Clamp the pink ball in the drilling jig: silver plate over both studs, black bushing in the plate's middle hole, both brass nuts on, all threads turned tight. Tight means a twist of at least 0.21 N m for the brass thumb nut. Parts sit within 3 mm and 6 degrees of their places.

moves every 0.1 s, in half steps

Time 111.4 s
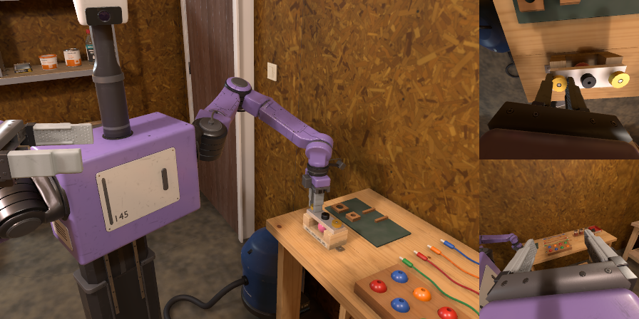C525 R455551364597507523523496403094e339604359 L563675521500600500512499401027e498588564

L496500499500648500500
L496500499502648501500
L496500499502648501500e509480492
L496500499502648501500
L496500499502648501500
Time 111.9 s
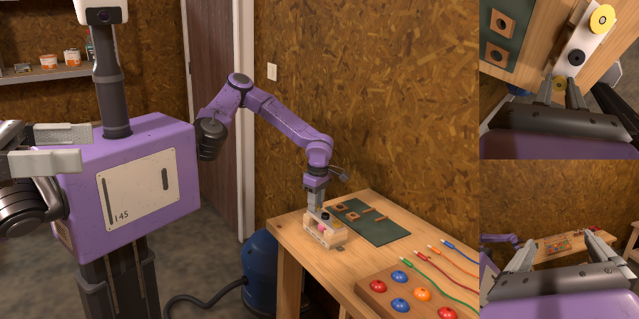C525 R454551364597507523523496403094e339604359 L563675521500600499431500428027e500584563

L497500501502648501500e509478490
L497500501500648500500
L497500501500648500500
L497500501502648501500
L497500501502648501500e506484494
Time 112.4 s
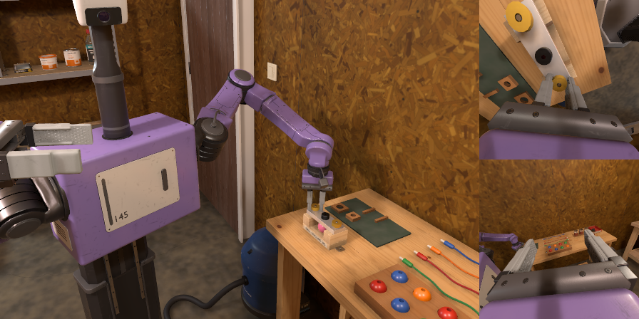C525 R454551364597507523523496403094e339604359 L563675521500600500404500527027e501581562

L497500501500644500500
L498500499500626500500
L498500499500602500500
L498500499500568500500
hold
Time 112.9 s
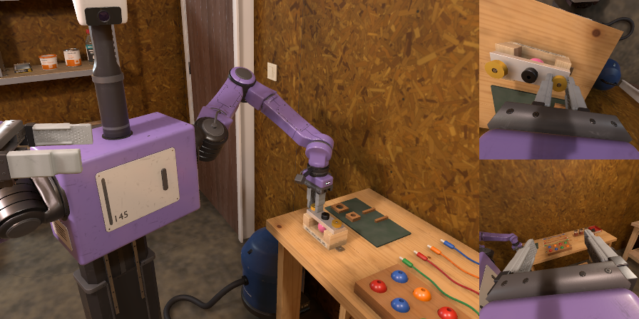C525 R454551364597507523523496403094e339604359 L563675521500600500451500587028e502579561

hold
hold
hold
hold
L499500502500524500500e504490495
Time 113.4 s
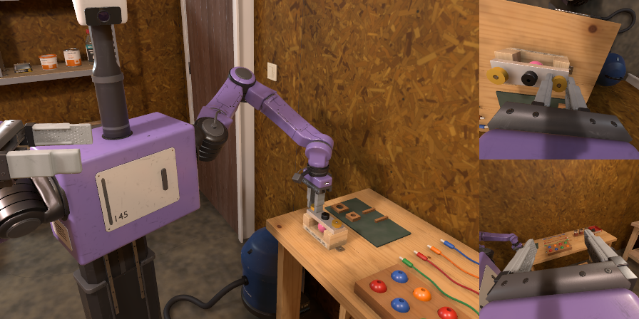C525 R454551364597507523523496403094e339604359 L562675521500600500457500590028e502579561

L500500500500544500500
L500500500500544500500
hold
hold
hold
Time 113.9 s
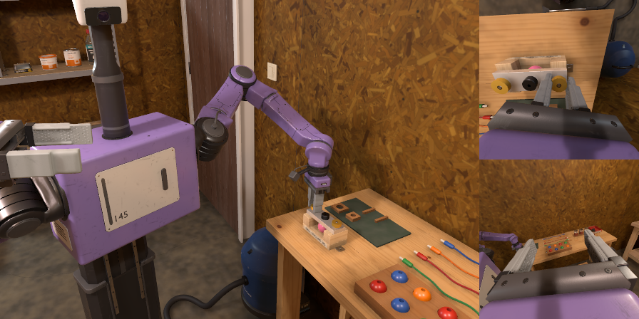C525 R454551364597507523523496403094e339604359 L562676521500600500476500597029e502578561

hold
hold
L500500500500494500510
L500500500500480500508
L500498500500452500500
L500498500500430500500
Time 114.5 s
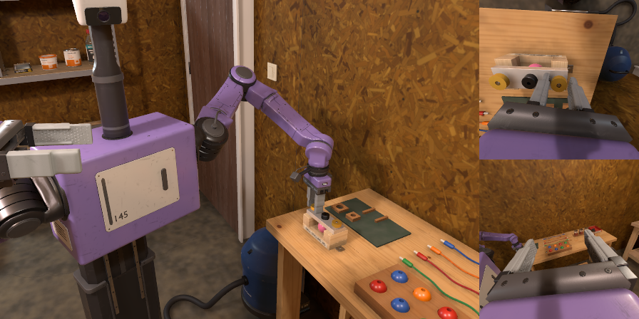C525 R454551364597507523523496403094e339604359 L563675521500600500463500593037e502578561

L500498500500438500500
hold
hold
hold
hold
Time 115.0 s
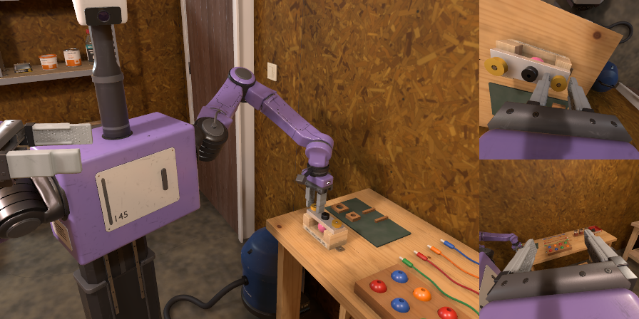C525 R454551364597507523523496403094e339604359 L563675521500600500443500582037e501579561

hold
L500500500500522500463
L500500500500540500500e503494497
L499500502500540500500
hold
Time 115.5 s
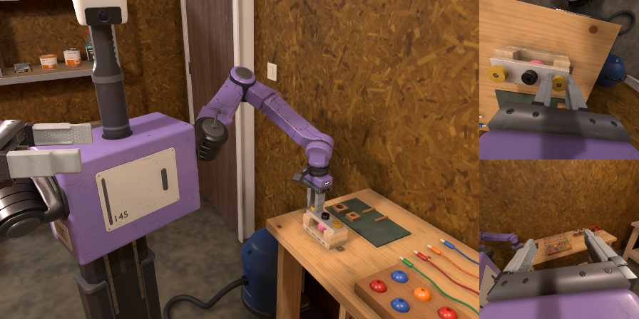C525 R454551364597507523523496403094e339604359 L563675521500600500455500589028e502579561

hold
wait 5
L500500500500504500522
hold
hold
hold
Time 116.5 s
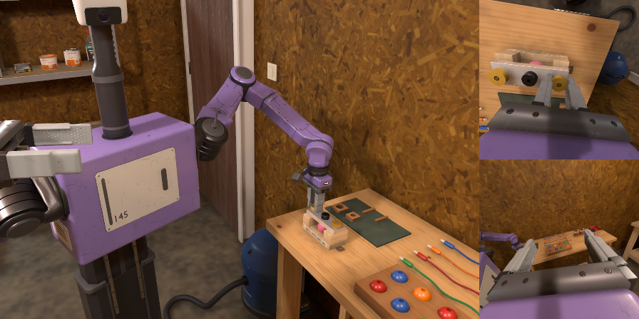C525 R454551364597507523523496403094e339604359 L563675521500600500460500591028e502579561

hold
hold
L500488500
L500466500
L496438499
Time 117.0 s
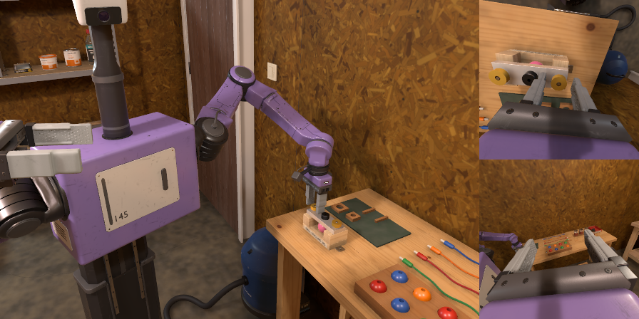C525 R454551364597507523523496403094e339604359 L563674521500600500461500592050e501578561

L492408498e458466500
L479392493
L458386487
L448400484502500501500
L448420486
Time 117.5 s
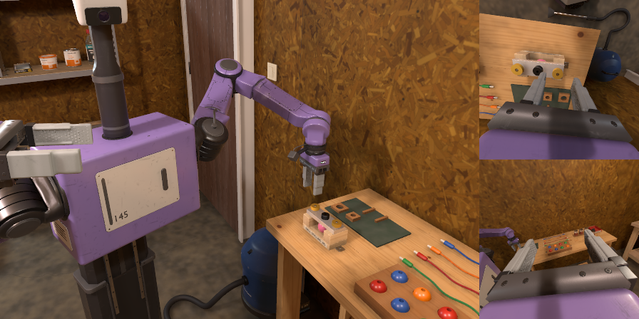C525 R454551364597507523523496403094e339604359 L559657520500600500461500592050e490572561

L459446489
L477470493
L490486497
hold
hold
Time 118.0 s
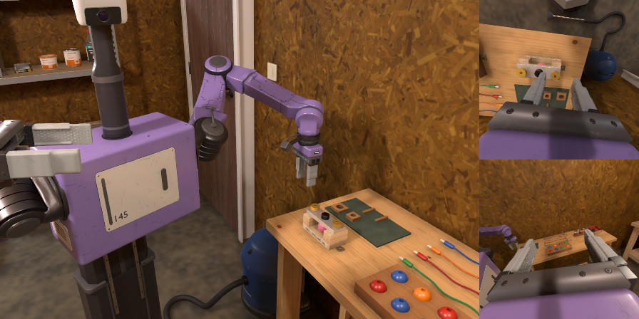C525 R454551364597507523523496403094e339604359 L553648518500600501461499592050e485570561

hold
hold
hold
hold
hold
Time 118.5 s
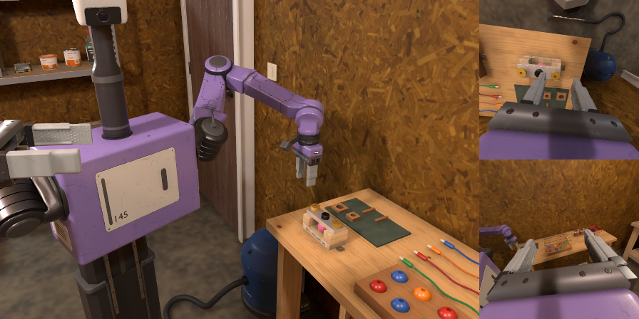C525 R454551364597507523523496403094e339604359 L553648518500600501461499592050e485570561

hold
hold
hold
hold
hold
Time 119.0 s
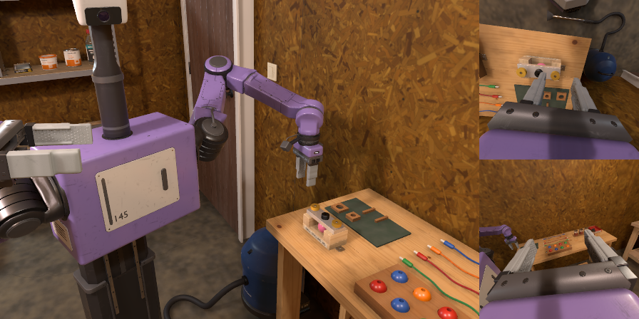C525 R454551364597507523523496403094e339604359 L553648518500600501461499592050e485570561

done
